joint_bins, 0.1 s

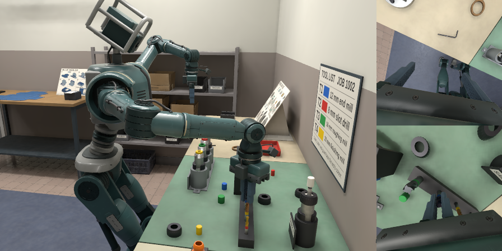R joints 89 67 -98 81 -89 81 -24, 482 -456 62, 0 0 -100, 62 -79 0, 11. L joints -27 127 42 126 122 -79 54, 341 239 231, 0 0 -100, 0 -100 0, 110. Torso joints 395. Base. Camera 286 -1251 512, 2 96 -27, 100 -3 0

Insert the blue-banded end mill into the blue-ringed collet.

130 129 129 129 128 131 128 0 128 128 128 128 128 128 128 255 128 128 128 128
